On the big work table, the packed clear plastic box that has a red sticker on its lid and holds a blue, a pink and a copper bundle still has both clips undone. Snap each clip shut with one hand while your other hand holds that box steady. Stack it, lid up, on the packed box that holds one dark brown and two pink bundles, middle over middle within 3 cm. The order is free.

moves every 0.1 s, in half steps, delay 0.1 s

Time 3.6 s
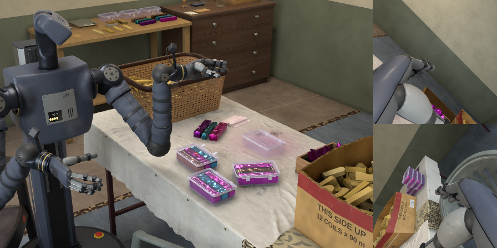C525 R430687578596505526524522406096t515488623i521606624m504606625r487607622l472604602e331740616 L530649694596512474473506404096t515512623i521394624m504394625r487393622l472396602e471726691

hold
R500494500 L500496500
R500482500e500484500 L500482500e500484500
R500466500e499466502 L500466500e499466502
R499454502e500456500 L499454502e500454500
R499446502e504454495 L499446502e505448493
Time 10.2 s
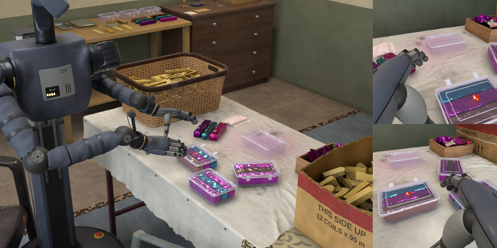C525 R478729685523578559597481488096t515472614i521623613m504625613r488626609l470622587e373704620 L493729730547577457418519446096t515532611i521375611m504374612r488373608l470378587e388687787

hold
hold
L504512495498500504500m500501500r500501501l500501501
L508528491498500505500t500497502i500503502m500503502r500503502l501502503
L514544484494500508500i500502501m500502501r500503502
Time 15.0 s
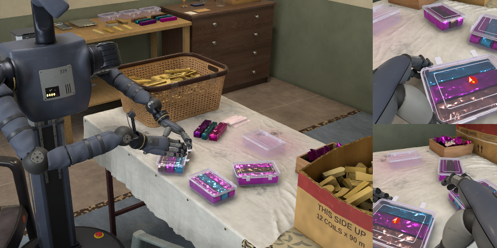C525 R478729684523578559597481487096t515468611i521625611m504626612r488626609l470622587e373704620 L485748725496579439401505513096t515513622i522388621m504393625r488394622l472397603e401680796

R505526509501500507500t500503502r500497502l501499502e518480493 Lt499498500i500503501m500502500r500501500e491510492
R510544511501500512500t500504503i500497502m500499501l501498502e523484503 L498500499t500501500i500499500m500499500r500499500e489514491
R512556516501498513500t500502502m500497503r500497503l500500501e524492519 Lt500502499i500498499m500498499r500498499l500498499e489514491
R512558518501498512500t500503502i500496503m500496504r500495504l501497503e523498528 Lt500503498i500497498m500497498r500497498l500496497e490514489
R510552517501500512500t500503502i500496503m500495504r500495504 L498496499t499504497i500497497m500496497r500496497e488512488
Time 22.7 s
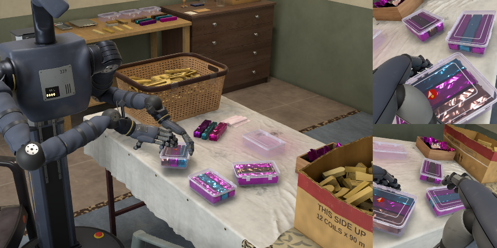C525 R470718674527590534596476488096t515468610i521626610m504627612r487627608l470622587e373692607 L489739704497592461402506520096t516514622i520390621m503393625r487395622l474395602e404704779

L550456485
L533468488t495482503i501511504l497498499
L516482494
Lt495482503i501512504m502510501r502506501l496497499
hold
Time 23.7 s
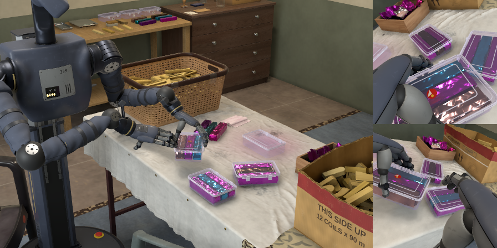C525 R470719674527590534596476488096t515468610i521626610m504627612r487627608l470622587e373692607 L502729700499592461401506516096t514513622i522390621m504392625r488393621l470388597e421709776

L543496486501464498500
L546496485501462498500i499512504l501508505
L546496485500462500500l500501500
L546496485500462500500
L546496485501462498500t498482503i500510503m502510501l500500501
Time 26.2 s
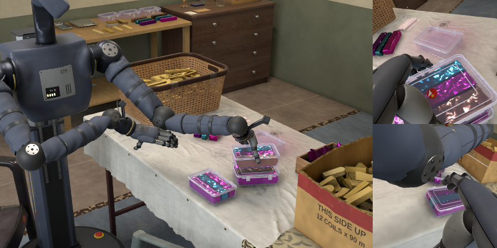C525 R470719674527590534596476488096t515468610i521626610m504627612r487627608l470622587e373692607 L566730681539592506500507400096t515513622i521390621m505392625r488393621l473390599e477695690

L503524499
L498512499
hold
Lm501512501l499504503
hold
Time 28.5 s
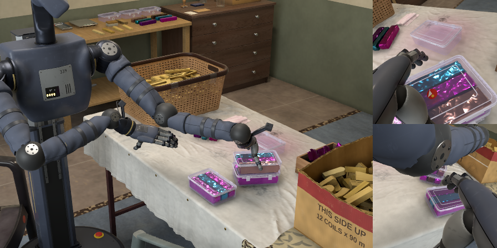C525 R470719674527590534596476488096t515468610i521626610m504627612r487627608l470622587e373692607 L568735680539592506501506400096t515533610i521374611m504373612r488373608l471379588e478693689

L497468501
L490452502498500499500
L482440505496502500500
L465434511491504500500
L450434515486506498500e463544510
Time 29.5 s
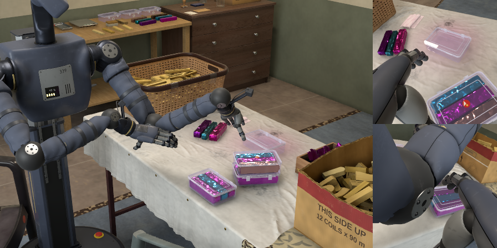C525 R469719674527590534596476488096t515468610i521626610m504627612r487627608l470622587e373692607 L552709685541591489495490401096t515533610i521374611m504373612r488373608l471379588e467704690

hold
L500500500500500500500
L500500500
hold
hold
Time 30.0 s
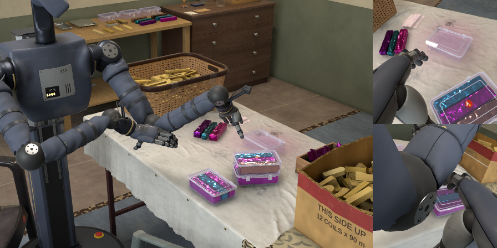C525 R470719674527590534596476488096t515468610i521626610m504627612r487627608l470622587e373692607 L551708685541591489494490401096t515533610i521374611m504373612r488373608l471379588e465705689

hold
hold
hold
hold
hold
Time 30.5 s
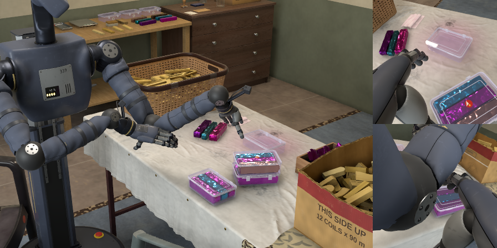C525 R470719674527590534596476488096t515468610i521626610m504627612r487627608l470622587e373692607 L551708685541591489494490401096t515533610i521374611m504373612r488373608l471379588e466705689

done
